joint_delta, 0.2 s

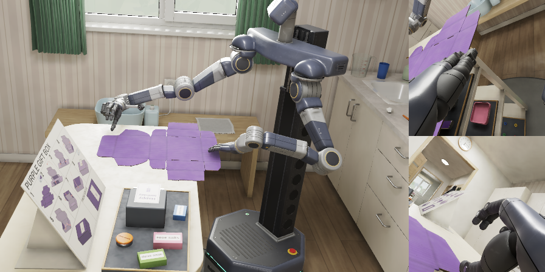R joints 32 62 -15 8 113 -82 -110, 671 -299 899, 56 66 -50, 33 37 87, 60, tips 15 10 124, 24 84 125, 6 84 125, -10 40 66, -21 39 60. L joints 75 43 -92 109 82 -78 -57, 329 115 818, 1 -14 -99, -4 99 -14, 30, tips 55 -104 74, 27 -143 97, 4 -153 102, -18 -145 98, -40 -123 85. Torso joints 517. Base. Camera 1410 1448 1747, -52 -74 -43, -83 55 7

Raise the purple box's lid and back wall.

R500501500497500499498501t500500500i500500500m500501500r500501500l500501499 L506498486493497510490501t500500500i500500500m500500500l500500500 B500500500
